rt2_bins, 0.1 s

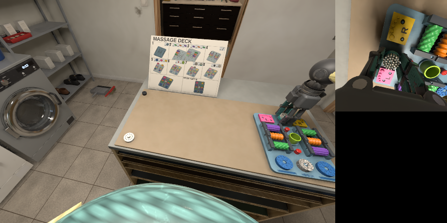R 709 -339 59, 0 0 -100, -99 -17 0, 41. Camera 126 26 541, 65 23 -73, 34 -94 0

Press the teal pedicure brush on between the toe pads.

0 128 128 126 128 128 128 180
